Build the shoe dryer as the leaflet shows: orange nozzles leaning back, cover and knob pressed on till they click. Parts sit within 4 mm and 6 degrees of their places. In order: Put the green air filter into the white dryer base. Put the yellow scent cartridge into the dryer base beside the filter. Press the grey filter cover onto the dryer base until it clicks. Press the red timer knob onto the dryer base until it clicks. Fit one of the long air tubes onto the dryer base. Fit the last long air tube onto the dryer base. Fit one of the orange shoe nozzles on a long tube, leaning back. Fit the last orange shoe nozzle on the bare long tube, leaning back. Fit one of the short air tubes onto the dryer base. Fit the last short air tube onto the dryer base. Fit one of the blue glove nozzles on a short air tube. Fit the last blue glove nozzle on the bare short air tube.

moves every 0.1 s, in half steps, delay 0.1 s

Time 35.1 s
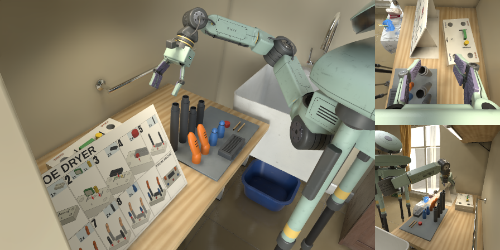C537 R491611448464576447417499556074e599595497

R539500504497498500500
R519502503
hold
hold
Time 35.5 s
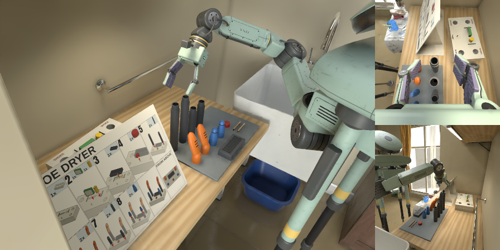C537 R499611449464576446417499555074e604596497

hold
Re504484495
Re515458486
Re521440479
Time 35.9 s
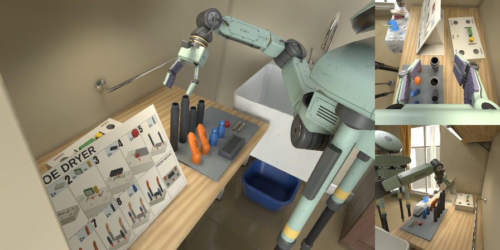C537 R499611449464576445416500555074e605592496

Re519438475
Re518436470
Re514446472
hold
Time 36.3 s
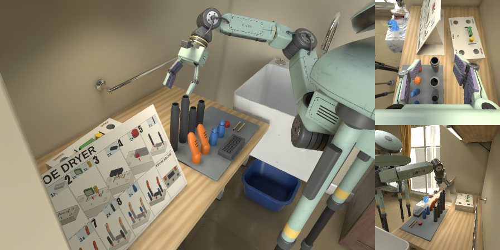C537 R499611449464576446416500555074e609580491

hold
hold
R511500502e510512506
R529502504e521534516
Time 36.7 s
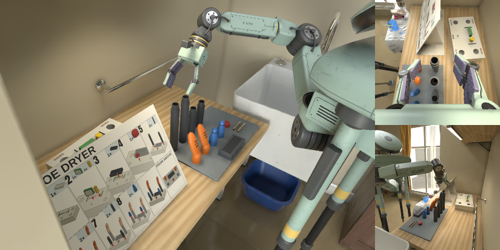C537 R499611449464576446416500555074e610580491

R557506510497500500500e546560524
R583510514496498502500e575562517
R602516517496498502500
R612524518496500502500
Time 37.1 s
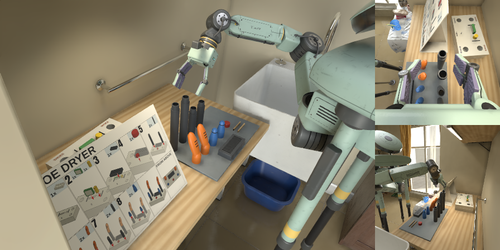C537 R512612451463574444416500555074e624591494

R610534516496500502500
R607544516
R603554515497498500500e600560467
R599564514497498500500e598564460
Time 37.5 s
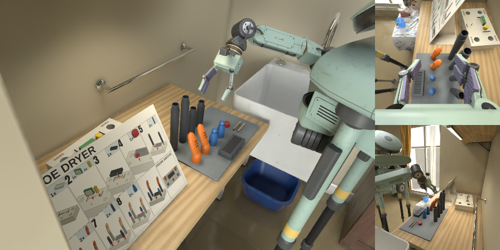C537 R535620455462573443417499555074e647604488

R590574512e586570458
R582584510498498499500e579570455
R568594504498498499500e566566454
R554602499e555564458
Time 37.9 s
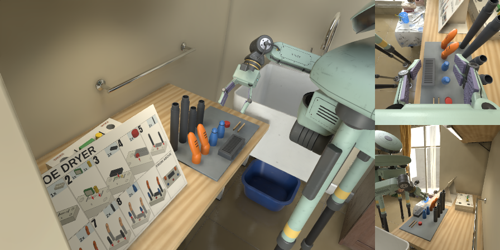C537 R553636457461571442416499555074e664618479

R533602492498500499500
R516596488
R505572485
R499544489
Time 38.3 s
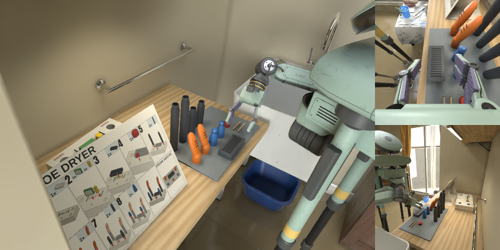C537 R559656455461570440416500555074e670630473

R497520495
hold
hold
hold
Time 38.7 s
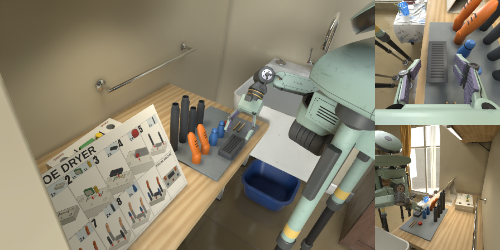C537 R558660454461571441416500555074e669631473

hold
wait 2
R500506497
R498516493
R494528489
